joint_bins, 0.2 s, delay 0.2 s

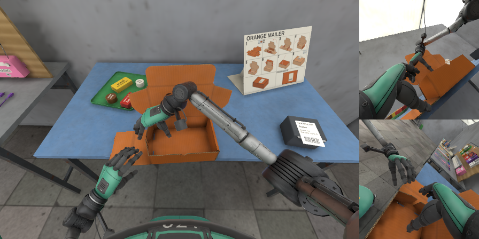R joints 40 11 -50 90 62 -77 -41, 408 94 106, -1 3 -100, -6 100 4, 94, tips 15 -7 124, 21 101 126, 4 101 126, -13 101 122, -27 98 106. L joints -35 5 9 103 137 -59 -133, 319 155 60, 75 -54 -38, -29 25 -92, 90, tips 15 6 124, 21 -100 126, 4 -99 125, -12 -99 122, -27 -97 106. Torso joints 325. Base. Head 0 48. Camera 100 0 577, 63 0 -77, 0 -100 0

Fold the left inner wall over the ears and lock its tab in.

128 128 128 129 128 128 128 249 128 128 128 128 128 128 128 128 128 128 128 128 128 128 128 131 128 126 120 138 122 118 255 128 129 128 128 128 128 128 127 128 128 127 128 128 128 128 128 128 128 128 128 128
